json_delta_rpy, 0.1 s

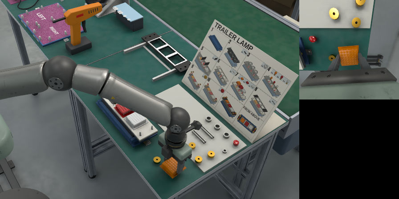R 542 -478 47, 0 0 -100, 8 -100 0, 54. Base. Camera 39 -1030 1089, 42 58 -70, 81 -58 1

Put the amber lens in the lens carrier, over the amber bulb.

{"arm": {"position": {"x": 0.9, "y": 18.4, "z": 13.5}, "rotation": {"roll": -0.4, "pitch": 0.2, "yaw": -0.5}, "grip": 0.46}}
